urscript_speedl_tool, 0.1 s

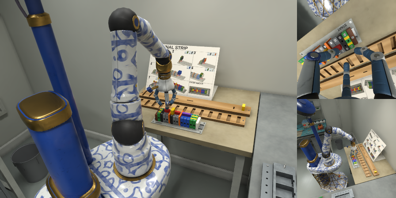R 37 592 929, 0 100 0, -5 0 100, 45, tips 0 -29 145, 27 15 147, -27 16 146. Base. Camera 675, -5 51 86, 100 9 0

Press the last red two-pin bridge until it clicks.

speedl(in_tool([0.004, 0.000, 0.019, 0.00, 0.00, 0.00]), a=5)
rq_move(172)
set_thumb([0.000, 0.000, 0.000])
set_index([0.000, 0.000, 0.000])
set_middle([0.000, 0.000, 0.000])
set_base([0.000, 0.000, 0.00])
